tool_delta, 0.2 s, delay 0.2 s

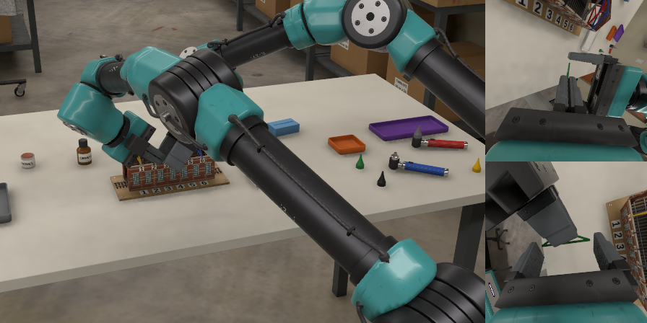R -141 659 1330, -53 75 -41, -30 28 91, 86. L -169 648 1323, 64 67 37, 55 -74 39, 1. Camera 784, 1 45 90, 100 -1 0

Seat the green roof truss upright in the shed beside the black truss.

R452501443 L535504508527505506499
